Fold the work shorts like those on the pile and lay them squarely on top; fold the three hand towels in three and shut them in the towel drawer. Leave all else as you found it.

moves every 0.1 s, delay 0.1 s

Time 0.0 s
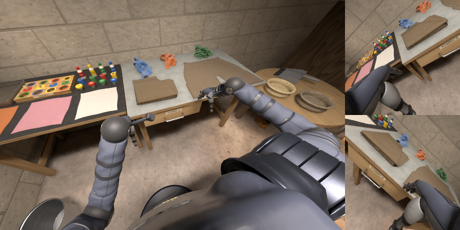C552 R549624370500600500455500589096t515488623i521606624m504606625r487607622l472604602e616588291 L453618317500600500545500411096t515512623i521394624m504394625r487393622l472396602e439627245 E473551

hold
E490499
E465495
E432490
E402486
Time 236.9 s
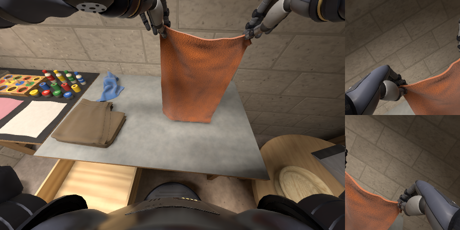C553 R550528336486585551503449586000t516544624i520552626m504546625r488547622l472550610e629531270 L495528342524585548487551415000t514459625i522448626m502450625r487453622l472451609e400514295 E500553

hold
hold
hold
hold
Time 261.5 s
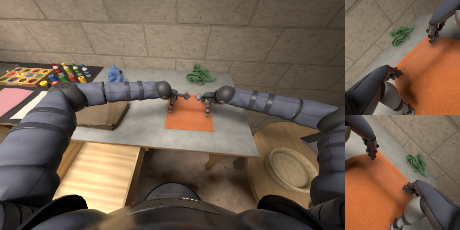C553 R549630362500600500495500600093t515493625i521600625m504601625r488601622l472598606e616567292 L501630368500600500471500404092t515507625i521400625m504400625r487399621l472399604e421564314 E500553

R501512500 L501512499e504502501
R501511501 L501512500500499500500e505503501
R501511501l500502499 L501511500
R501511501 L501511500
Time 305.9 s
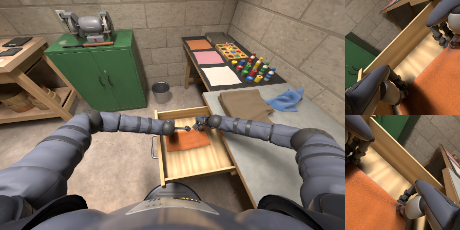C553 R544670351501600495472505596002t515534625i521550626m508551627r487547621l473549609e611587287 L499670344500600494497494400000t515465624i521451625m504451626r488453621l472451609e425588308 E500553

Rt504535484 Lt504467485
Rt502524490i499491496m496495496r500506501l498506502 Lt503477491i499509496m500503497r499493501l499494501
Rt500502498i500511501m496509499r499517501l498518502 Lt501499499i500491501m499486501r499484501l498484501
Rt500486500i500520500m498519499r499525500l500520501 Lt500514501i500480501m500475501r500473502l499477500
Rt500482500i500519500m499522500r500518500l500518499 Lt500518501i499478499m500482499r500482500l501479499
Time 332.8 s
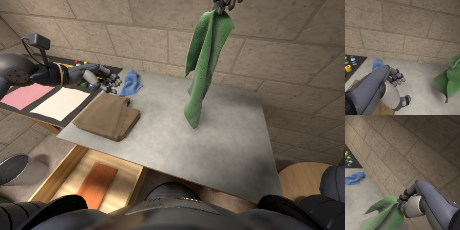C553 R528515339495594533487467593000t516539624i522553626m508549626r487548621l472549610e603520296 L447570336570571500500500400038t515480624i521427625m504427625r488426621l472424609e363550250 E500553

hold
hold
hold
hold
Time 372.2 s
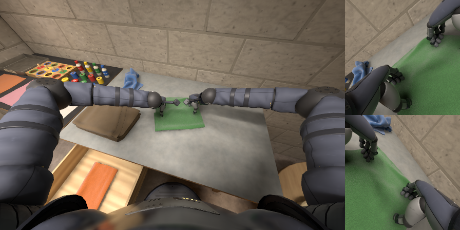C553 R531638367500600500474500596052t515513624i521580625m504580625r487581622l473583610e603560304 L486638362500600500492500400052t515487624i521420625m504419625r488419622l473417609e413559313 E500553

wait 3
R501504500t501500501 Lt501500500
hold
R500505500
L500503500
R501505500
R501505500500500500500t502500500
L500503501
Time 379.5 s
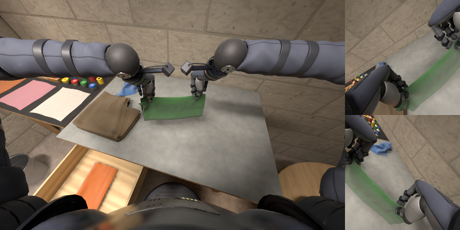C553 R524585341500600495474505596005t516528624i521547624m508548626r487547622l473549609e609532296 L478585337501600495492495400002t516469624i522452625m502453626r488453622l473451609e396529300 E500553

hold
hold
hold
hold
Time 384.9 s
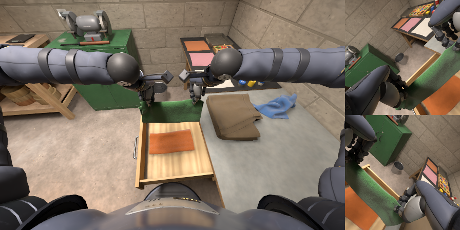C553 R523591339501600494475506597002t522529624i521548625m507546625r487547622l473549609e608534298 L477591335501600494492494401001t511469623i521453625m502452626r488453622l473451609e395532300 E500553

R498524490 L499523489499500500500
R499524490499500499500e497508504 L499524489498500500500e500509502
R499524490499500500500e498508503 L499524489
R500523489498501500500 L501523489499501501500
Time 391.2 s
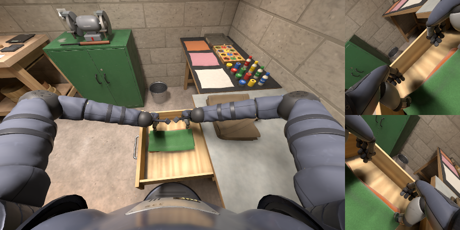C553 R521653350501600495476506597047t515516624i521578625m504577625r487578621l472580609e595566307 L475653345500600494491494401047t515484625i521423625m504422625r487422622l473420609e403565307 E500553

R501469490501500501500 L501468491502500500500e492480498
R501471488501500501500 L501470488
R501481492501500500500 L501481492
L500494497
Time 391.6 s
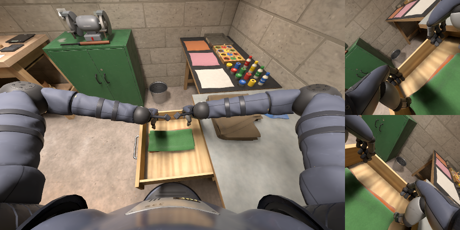C553 R521640346500600496476503597047t515516624i521578625m504577625r487578621l472580609e600559306 L475640342500600497491497400047t515484625i521423625m504422625r487422622l473420609e400557306 E500553

hold
hold
R500500500
hold
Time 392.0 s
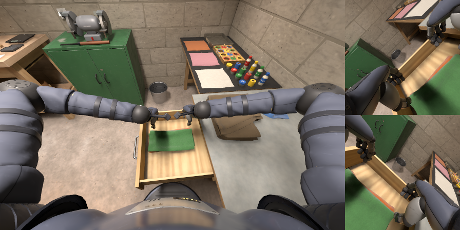C553 R521638345500600497476503597047t515516624i521578625m504577625r487578621l472580609e600558305 L475638341500600496491496400047t515484625i521423625m504422625r487422622l473420609e400556306 E500553

hold
hold
hold
R501489498t500505500i500496500m500495500r500495500l500496500 L499491498501500500500t500497500i500501500m500501500r500504500l500504500
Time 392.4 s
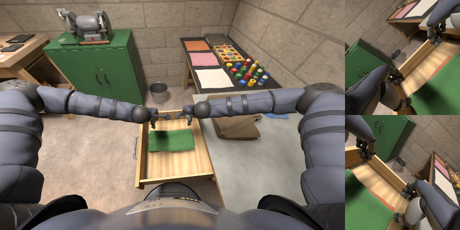C553 R521638346500600497476503597047t515516624i521578625m504577625r487578621l472580609e600558306 L475638341500600496491496400047t515484625i521423625m504422625r487422622l473420609e400556306 E500553

R502477496501501500500 L498481496t500488498i500506499m500503499
R505465496t500505500i500496500m500495500r500495500l500496500e510478495 L497471494501501500500t500497500i500502500m500501500
R508458495501501500500t500504500i500496500m500497500r500497500l500496500e512473492 L495466493501501500500t501489498i500506499m500504499e495488498
R512457495501502500500i500499500m500499500e515474488 L495464493502501500500t500503501i500500501m500502501e488478492
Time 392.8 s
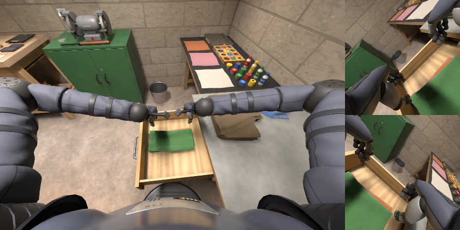C553 R522630344500600498477502597038t515520624i521574625m504572625r487573621l472576609e603554304 L475632340500600498491498400036t515477624i521426625m504424625r487426622l473424609e398552304 E500553

R514461494501502500500t500510498i500496499m500497499e517479486 L495466493502502500500t500497500i500502500m500501500e489478491
R518470495501502500500t500502499i500499500m500499500e518483484 L496471493t499506501i500498501m500500501e491482492
R522481495501502500500t500506499i500497500m500498500 L497479492500502500500i500499500e492488492
R527486497500502500500t500496501i500500501m500501501 L498483493500502500500m500501500e492490493
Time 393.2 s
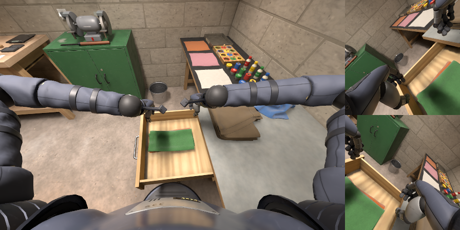C553 R530613342500600500480500598028t515527623i521570625m504570625r487571621l472573609e612544297 L472617336500600500489500401036t515477624i521427626m504426625r487426622l473424609e392543300 E500553

R533487498500503500500 L498485493500502500500t500501500e495491494
R539488497500503500500m500501500 L499486493500502500500
R544490497500502500500 L499487492
R548490498500502500500 L499488492500502500500
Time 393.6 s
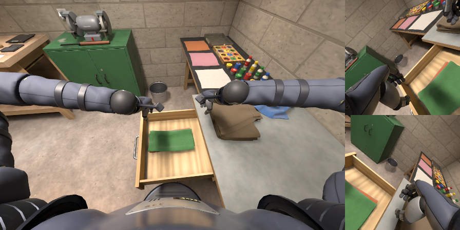C553 R545608341500600500484500599031t515524624i521570625m504570625r487571621l472573609e624543283 L472610333500600501485501401038t515480624i521427625m504427625r487426622l473424609e390540297 E500553

R551491499499503500500 L499490493500502500500
R553493500499503500500 L499491494500502500500
R555494500500503499500 L499491494500502500500
R555495501500503499500 L499491494500502500500
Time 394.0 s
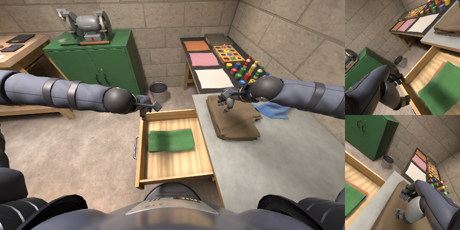C553 R567604340500600500488500599031t515524624i521570625m504570625r487571621l472573609e634546264 L471606330500600501483501402038t515479624i521427625m504427625r487426622l473424609e388538295 E500553

R554495502500503500500 L499491495500502500500
R553496503500503500500 L498492496499502500500
R551498503500503500500 L497493497499502500500
R548500504 L496493498500502500500
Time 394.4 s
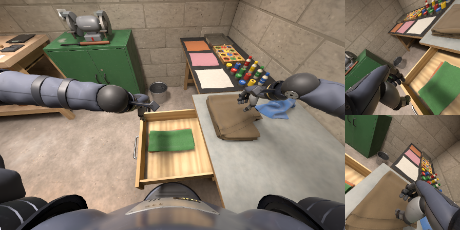C553 R587602341500600500492500600031t515524624i521570625m504570625r487571621l472573609e637549252 L471603328500600501480501402038t515479624i521427625m504427625r487426622l473424609e387537294 E500553

R546501504500502499500 L495492498
R545502504500503499500 L494492498500501500500
R545504505500503500500 L493493499
R546505505500503500500 L492494499500501500500
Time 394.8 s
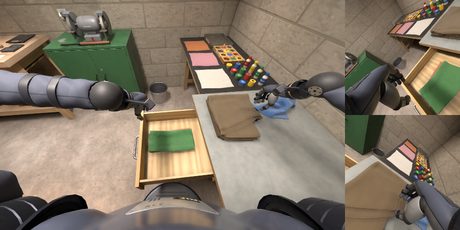C553 R610603343500600500496500600031t515524624i521570625m504570625r487571621l472573609e639552243 L468599327500600500478500403038t515479624i521427625m504427625r487426622l473424609e383536290 E500553

R546506505500503500500 L491494498
R545507505501503500500 L489493498500501500500e492496487
R545509505501503499500 L488493498
R545511505500503499500 L487494498500501500500
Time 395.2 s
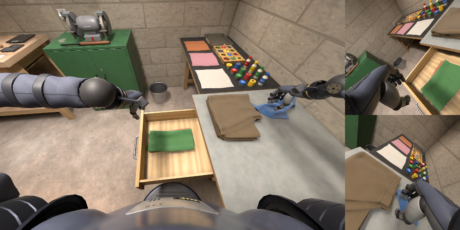C553 R627605345499600500500500600031t515524624i521570625m504570625r487571621l472573609e639552242 L465597327500600501477501403038t515479624i521427625m504427625r487426622l473424609e380535286 E500553

R545512505 L487495499
R545512506500502500500 L486495499500501500500
R544513506500503500500 L486495498
R542514506500503499500 L486496498500501500500
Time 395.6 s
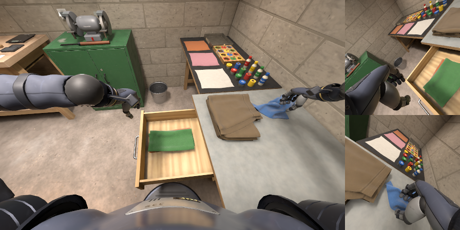C553 R649611348499600500503500600031t515524624i521570625m504570625r487571621l472573609e638552246 L458594326500600501475501403038t515479624i521427625m504427625r487426622l473424609e374536277 E500553

R538514505501503499500 L487497498
R531512504 L489498499499501500500
R523508503e497494515 L492498499e497502493
R512504503500501499500 L495499500e498500495
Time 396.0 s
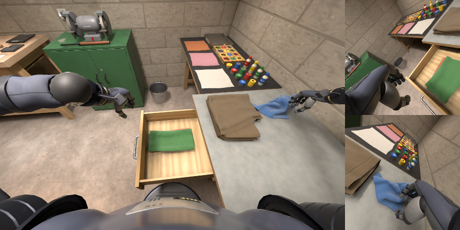C553 R663616349500600500507500600031t515524624i521570625m504570625r487571621l472573609e638553252 L454593326500600500474500403038t515479624i521427625m504427625r487426622l473424609e371537273 E500553

L498500500
R500501499
hold
Rt500501500i500499500r500499500l500499500
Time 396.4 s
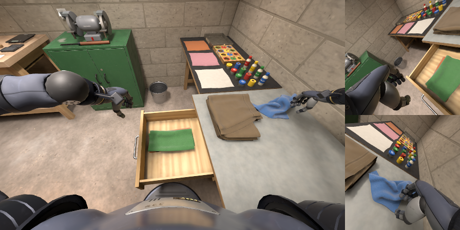C553 R666617350500600500507500600031t515524624i521570625m504570625r487571621l472573609e637552254 L453592325500600500474500403038t515479624i521427625m504427625r487426622l473424609e371537271 E500553

R501503500m500499500
R503506501500501501500
R505509501
R506512501500501500500
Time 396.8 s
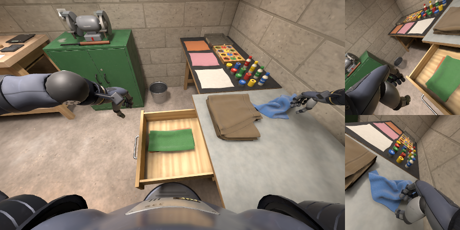C553 R666618350500600500508500600030t515525624i521569625m504570625r487570621l472572609e637552255 L453592325500600500474500403038t515479624i521427625m504427625r487426622l473424609e371537271 E500553

R506514501500502500500e499501509
R506515502500502500500e498500510
R506515502500502500500
R505516501500502500500
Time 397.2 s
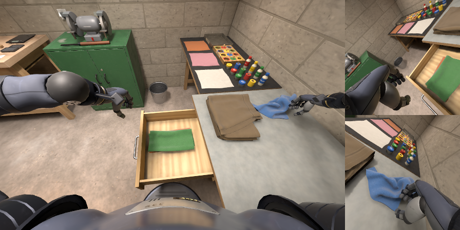C553 R669625351500600500511500599030t515525624i521569625m504570625r487570621l472572609e636553260 L453593325500600500474500403038t515479624i521427625m504427625r487426622l473424609e371538271 E500553

R504517501500502500500
R504517501
R503517501500501500500
R503516501500502499500
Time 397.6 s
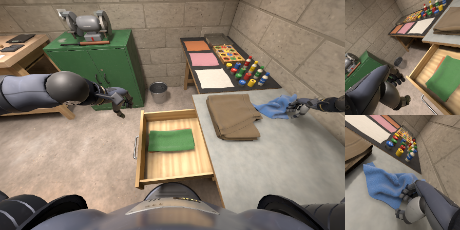C553 R671632351499600500513500599030t515525624i521569625m504570625r487570621l472572609e634556263 L453593325500600500474500403038t515479624i521427625m504427625r487426622l473424609e371537271 E500553

R502512505
R502508507
R501504508
R501502508
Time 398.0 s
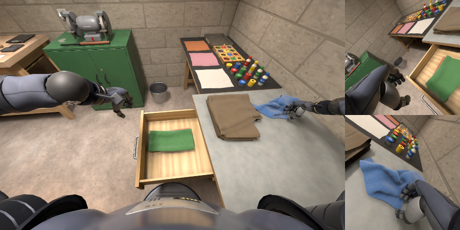C553 R672637353500600500514500599030t515525624i521569625m504570625r487570621l472572609e633559266 L453593325500600500474500403038t515479624i521427625m504427625r487426622l473424609e371537271 E500553

hold
Ri500501500
R500500500
hold
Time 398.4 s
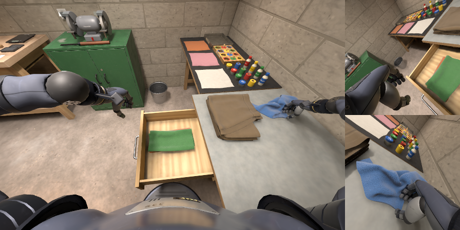C553 R672637355500600500514500599029t515525624i521569625m504570625r487570621l472572609e632560269 L453593325500600500474500403038t515479624i521427625m504427625r487426622l473424609e371537271 E500553

hold
hold
R500500501
Ri500502500
R500501501
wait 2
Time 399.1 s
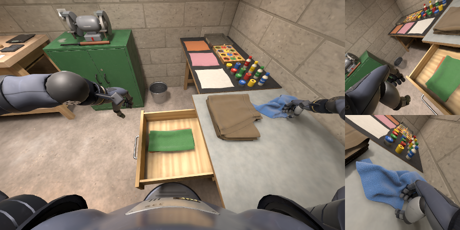C553 R672638355500600500514500599030t515525624i521569625m504570625r487570621l472572609e632560269 L453593325500600500474500403038t515479624i521427625m504427625r487426622l473424609e371537271 E500553

hold
R499500499
R499500498i500501501
R499500497500500501500
R499500496
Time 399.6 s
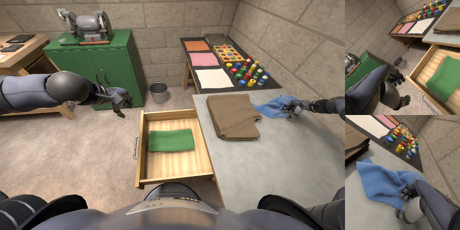C553 R672638355500600500514500599030t515525624i521570626m504570625r487570621l472572609e632560268 L453593325500600500474500403038t515479624i521427625m504427625r487426622l473424609e371537271 E500553

R499501497i500499500
hold
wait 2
R500502500i500498499
hold
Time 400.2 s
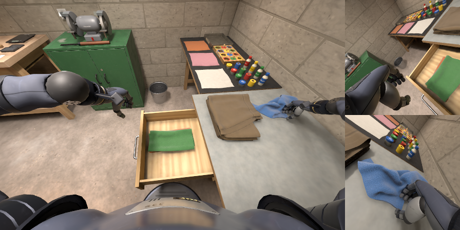C553 R672638354499600500514500599030t515525624i521570626m504570625r487570621l472572609e632560268 L453593325500600500474500403038t515479624i521427625m504427625r487426622l473424609e371537271 E500553

R500502500
R500502500
R500502500
R500502500
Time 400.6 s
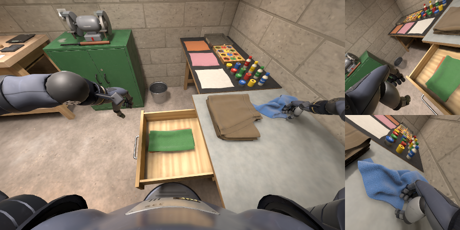C553 R672638354499600500514500599030t515525624i521569625m504570625r487570621l472572609e632560268 L453593325500600500474500403038t515479624i521427625m504427625r487426622l473424609e371537271 E500553

L500500500
hold
R500502499i501500500
hold
hold
R499503500i500500501
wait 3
R500504500
hold
Ri500501500
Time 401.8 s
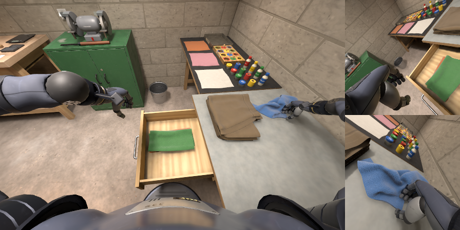C553 R672638355499600501515499599029t515525624i521568626m504569625r487570621l472572609e632560268 L453593326500600500474500403038t515479624i521427625m504427625r487426622l473424609e371537272 E500553

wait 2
Rt500504500i500495500m500495500r500495500l501495500
hold
Rt500504500i500495500m500495500r500495500l500495500
Rt500504500i500494500m500495500r500495500l500495500
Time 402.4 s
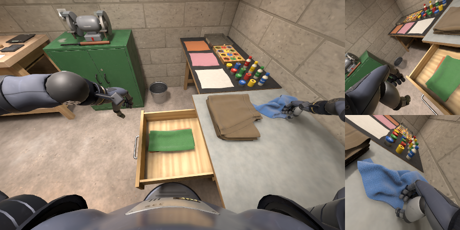C553 R672638355499600501515499599022t515528624i521565626m504565625r487565621l473568609e632560268 L453593325500600500474500403038t515479624i521427625m504427625r487426622l473424609e371537271 E500553

Rt500504500m500495500r500495500l500495500
Rt499504500i500494500m500495500r500495500l500494500
R500504498t499504500i500493500m500495500r500495500l500494500
Rt500504500i500493499m500495500r500495500l500494500
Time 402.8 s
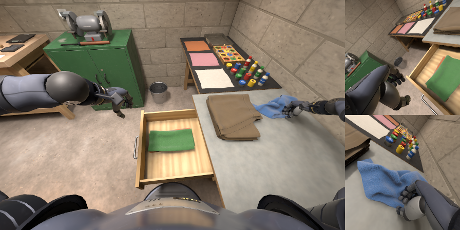C553 R672638355499600501515499599012t515533624i521561626m504559625r487559622l472561609e632560268 L453593325500600500474500403038t515479624i521427625m504427625r487426622l473424609e371537272 E500553

Rt500504500i500492499m500495500r500495500l500494500
Rt500505500i500493499m500495500r500495500l500494500
Rt500505500i500494500m500495500r500495500l500494500
Rt500505500i500499500m500494500r500495500l501495500
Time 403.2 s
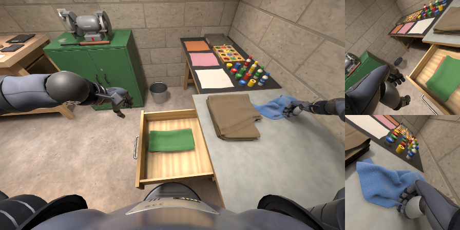C553 R672638355499600501515499599002t515537625i521554626m504553626r487553622l472553610e632560268 L453593325500600500474500403038t515479624i521427625m504427625r487426622l473424609e371537271 E500553

R500504499t500507499m500494499r500495500
R500504499t500506499i500496499m500498499
Rt502517494i499488496m500495497
Rt503529487i498481493m501491495
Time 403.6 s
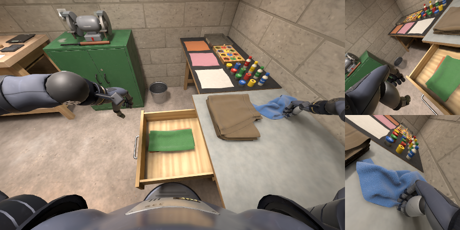C553 R672638355499600501515499599000t515538625i522554627m504551626r487547622l473549610e632560268 L453593326500600500474500403038t515479624i521427625m504427625r487426622l473424609e371537272 E500553

R500503499t505537481i497477490m501489494
hold
R500504500
R500504499m502490495
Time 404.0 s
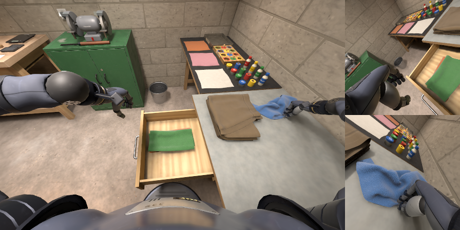C553 R672638354499600500514500599000t514540625i522551626m502549625r487547622l473549610e632560268 L453593325500600500474500403038t515479624i521427625m504427625r487426622l473424609e371537271 E500553

Rt505536482
Ri497478490
hold
hold
R500497496
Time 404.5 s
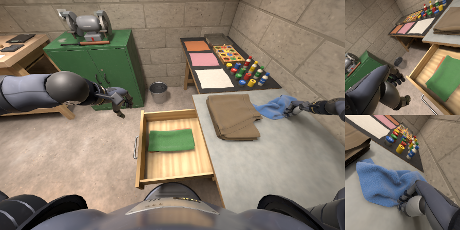C553 R672638354499600500514500599000t514540625i521551626m502548625r487547622l473549610e632560268 L453593326500600500474500403038t515479624i521427625m504427625r487426622l473424609e371537272 E500553

R500490493
R501480489500501499500
R500472485
R499467483500502499500
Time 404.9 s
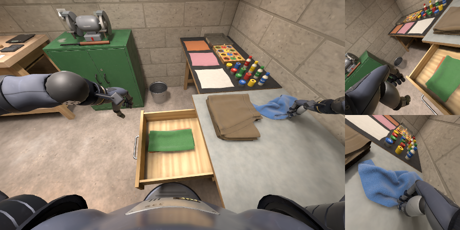C553 R671633351500600500515500599000t514540625i521551626m502548625r487547622l473549610e634557263 L452593325500600500474500403038t515479624i521427625m504427625r487426622l473424609e370537271 E500553

R499466482500503500500
R500466482501503500500
R501466482501504500500
R501465482501504500500
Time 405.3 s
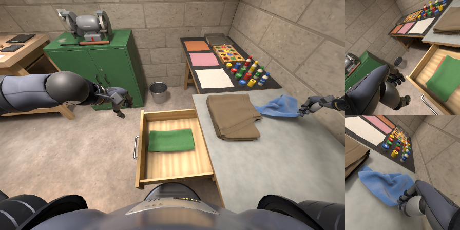C553 R671616342501600501520499598000t514540625i521551626m502548625r487547622l473549610e638552246 L453593325500600500474500403038t515479624i521427625m504427625r487426622l473424609e371537271 E500553

R500465482501504500500
R500466482501504500500
R501466482501504500500
R501466482501504500500
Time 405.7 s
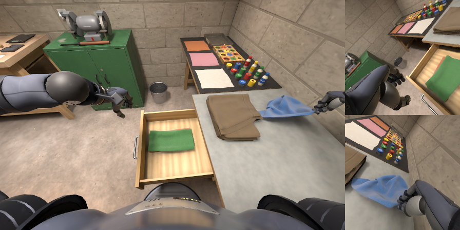C553 R672603335502600503525497597000t514540625i521551626m502548625r487547622l473549610e639553237 L453593325500600500474500403038t515479624i521427625m504427625r487426622l473424609e371537271 E500553

R500466481501504500500e498508483
R499467480501504500500
R499468480501504500500
R499468479501505499500
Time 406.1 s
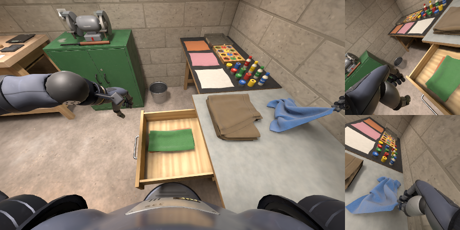C553 R672587326502600505532494595000t513540625i521551626m502548625r487547622l473549610e638557227 L453592325500600500474500403038t515479624i521427625m504427625r487426622l473424609e371537271 E500553

R498468479502505499500
R497468478502505499500
R496468478502506499500
R495468477502506499500
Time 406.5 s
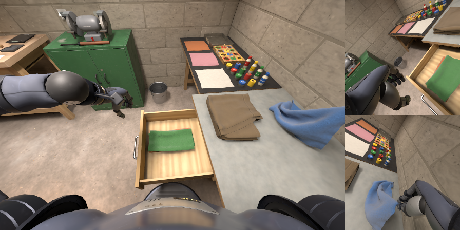C553 R671573317505600508540491591000t513540625i521551626m502548625r487547622l473549610e637559221 L453592325500600500474500403038t515479624i521427625m504427625r487426622l473424609e371537271 E500553

R494468477502505499500e498507493
R493469476502505499500
R493469476502506499500
R493470475501506500500
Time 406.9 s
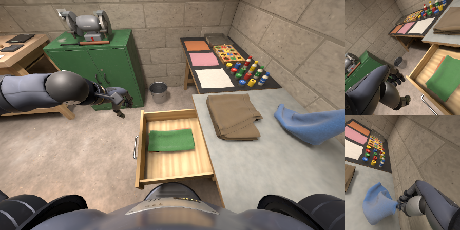C553 R668560307507599511547487587000t513540625i521551626m502548625r487547622l473549610e636561217 L453592325500600500474500403038t515479624i521427625m504427625r487426622l473424609e371537271 E500553

R491471475502505500500
R491473475502505499500
R491473475502506499500
R491474475502506499500e500502502
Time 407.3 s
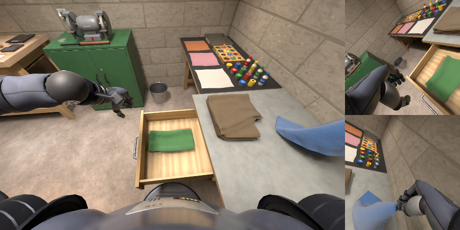C553 R664548296510599514554483583000t513540625i521551626m502548625r487547622l473549610e636562215 L453592325500600500474500403038t515479624i521427625m504427625r487426622l473424609e371537271 E500553

R490476475501507498500
R489477474501507498500
R487477474501507499500
R486477473502507498500e500494496
